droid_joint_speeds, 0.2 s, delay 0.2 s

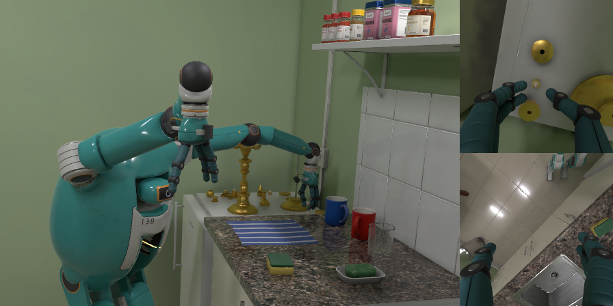R joints 133 5 95 70 74 114 39, 510 -321 367, 0 0 -100, 0 100 0, 126, tips 0 -75 146, 12 74 147, -12 74 147. L joints 87 91 -124 35 -36 72 101, 347 766 57, 0 0 -100, -87 50 0, 30, tips 0 24 146, 12 -23 147, -12 -23 147. Torso joints 463. Base. Camera 1187 -1282 633, -51 84 -17, 85 52 4

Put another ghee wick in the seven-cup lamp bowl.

[0.00, 0.00, 0.00, 0.00, 0.00, 0.00, 0.00, 0.00, 0.000, 0.000, 0.000, 0.000, 0.000, 0.000, 0.000, 0.000, 0.000, -0.02, -0.01, 0.01, -0.01, 0.01, -0.01, -0.01, 0.76, 0.000, 0.000, 0.000, 0.000, 0.000, 0.000, 0.000, 0.000, 0.000, 0.000, 0.000, 0.000, 0.00]
